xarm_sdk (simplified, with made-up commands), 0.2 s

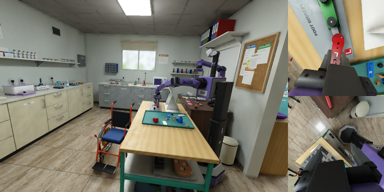R 361 -200 461, 0 0 -100, -94 -35 0, 94. L 467 488 82, 0 0 -100, -93 -38 0, 31. Base. Camera -721 1503 523, 81 -55 -22, -55 -83 5
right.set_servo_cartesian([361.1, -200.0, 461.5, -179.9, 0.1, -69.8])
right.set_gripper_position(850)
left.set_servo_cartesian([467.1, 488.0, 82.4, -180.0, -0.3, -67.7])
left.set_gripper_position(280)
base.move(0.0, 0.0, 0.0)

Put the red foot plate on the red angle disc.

right.set_servo_cartesian([360.9, -199.9, 461.5, -179.9, 0.1, -69.8])
left.set_servo_cartesian([467.3, 488.1, 64.5, -180.0, -0.3, -67.6])
left.set_gripper_position(3)
